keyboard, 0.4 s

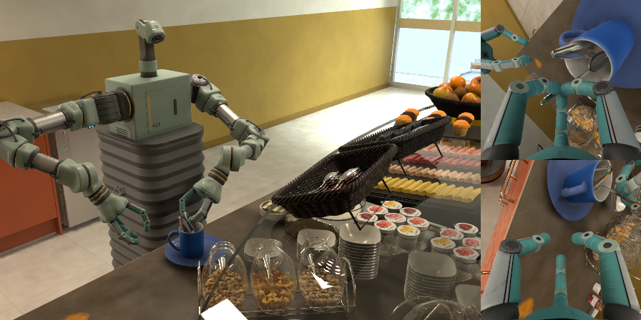R -311 705 1255, 61 79 2, 61 -45 -66, 40, tips 0 -28 146, 24 14 147, -25 14 147. L -165 687 1304, -55 68 -49, 41 72 56, 2, tips 0 7 132, 7 -4 133, -11 -5 133. Camera 827, 0 35 94, 100 1 0

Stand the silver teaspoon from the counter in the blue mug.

R> x1 L> d1 f8 w3 x2
